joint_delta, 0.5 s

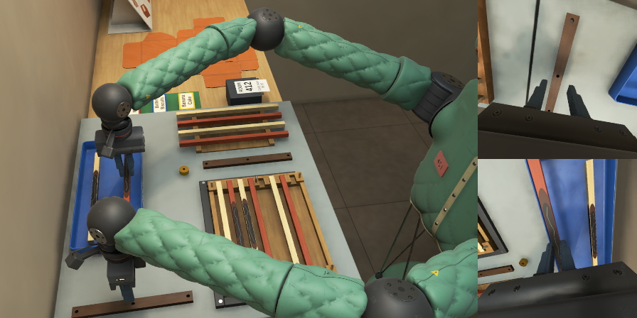R joints 112 23 -110 65 -67 89 -50, 975 -135 111, -1 1 -100, 100 -2 -1, 13. L joints 108 27 -106 67 -73 89 36, 980 188 77, 0 0 -100, -2 -100 0, 40. Torso joints 448. Camera 865 813 966, -14 -73 -67, -98 18 0

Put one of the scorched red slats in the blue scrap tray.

R435462490373478474415494 L501501500502500500501500
